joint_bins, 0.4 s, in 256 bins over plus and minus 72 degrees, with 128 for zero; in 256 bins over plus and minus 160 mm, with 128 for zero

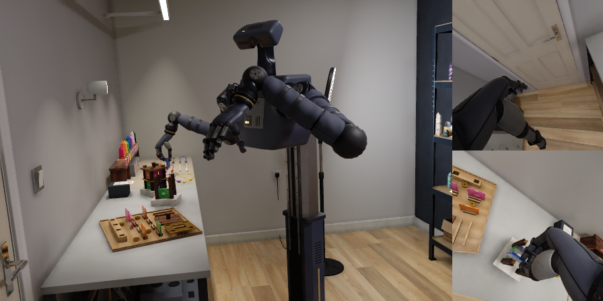R joints -37 43 73 93 57 -88 -13, 181 -706 249, -20 11 -97, 82 -53 -23, 0, tips 15 34 125, 20 50 122, 5 49 120, -13 68 122, -28 70 109. L joints 40 63 -13 129 64 -100 40, 457 319 436, 0 0 -100, -100 0 0, 96, tips 15 12 123, 21 -106 124, 4 -106 125, -13 -107 122, -28 -104 102. Torso joints 910. Base. Camera 1071 1307 625, -52 -84 -16, -84 54 -6

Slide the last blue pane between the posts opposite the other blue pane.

128 131 132 111 129 132 116 0 128 128 128 128 128 128 128 128 128 128 128 128 128 128 128 128 128 128 128 128 128 128 255 128 128 128 128 128 128 128 128 128 128 128 128 128 128 128 128 128 128 128
